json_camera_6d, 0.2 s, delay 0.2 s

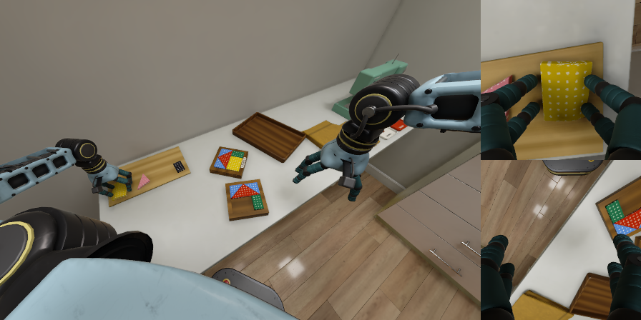R 214 56 409, 0 65 76, -92 -29 25, 112, tips 19 -66 131, 19 66 131, -19 66 131, -19 -66 131. L -484 112 644, 0 65 76, -94 26 -22, 50, tips 19 33 131, 19 -33 131, -19 -33 131, -19 33 131. Base. Camera 594, 0 -65 -76
{"right": {"position": [0.214, 0.056, 0.409], "rotation": [-0.380, 0.705, -0.598, -0.925, -0.290, 0.246], "gripper": 0.112, "thumb": [0.019, -0.066, 0.131], "index": [0.019, 0.066, 0.131], "middle": [-0.019, 0.066, 0.131], "ring": [-0.019, -0.066, 0.131]}, "left": {"position": [-0.484, 0.112, 0.644], "rotation": [0.344, 0.717, -0.606, -0.939, 0.264, -0.222], "gripper": 0.050, "thumb": [0.019, 0.033, 0.131], "index": [0.019, -0.033, 0.131], "middle": [-0.019, -0.033, 0.131], "ring": [-0.019, 0.033, 0.131]}, "base": [0.000, 0.000, 0.000]}

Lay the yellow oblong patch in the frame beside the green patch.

{"right": {"position": [0.213, 0.056, 0.409], "rotation": [-0.380, 0.706, -0.597, -0.925, -0.290, 0.246], "gripper": 0.112, "thumb": [0.019, -0.066, 0.131], "index": [0.019, 0.066, 0.131], "middle": [-0.019, 0.066, 0.131], "ring": [-0.019, -0.066, 0.131]}, "left": {"position": [-0.490, 0.117, 0.647], "rotation": [0.344, 0.717, -0.607, -0.939, 0.265, -0.219], "gripper": 0.051, "thumb": [0.018, 0.034, 0.131], "index": [0.019, -0.034, 0.131], "middle": [-0.019, -0.033, 0.131], "ring": [-0.019, 0.034, 0.132]}, "base": [0.000, 0.000, 0.000]}
